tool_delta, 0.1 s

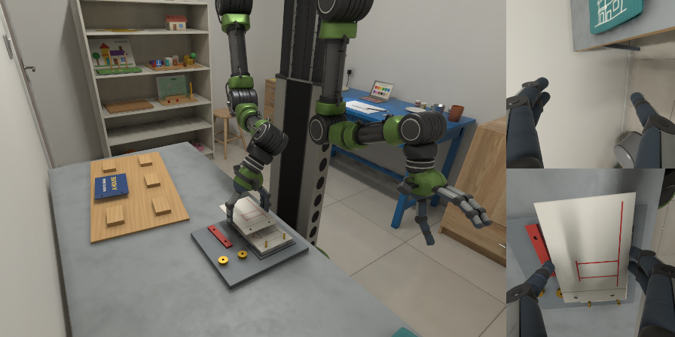R -3 538 751, 0 100 1, 84 -1 55, 106, tips 0 -62 146, 12 61 147, -12 61 147. L 444 413 526, 32 58 -75, -22 81 54, 120, tips 0 69 146, 12 -68 147, -12 -68 147. Base. Camera 611, 1 46 89, 100 -2 0

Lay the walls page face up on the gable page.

R454517504500499499485t500508501i500494501m500493501 L500500500t500500500i500500500m500500500 B500500500
